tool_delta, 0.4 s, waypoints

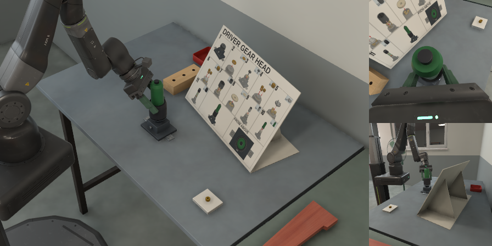R -88 1130 1339, 61 77 -18, -29 0 -96, 58. Base. Camera 2022, 0 67 74, 100 0 0

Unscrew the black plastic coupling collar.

R500500500500500500514 B500500500
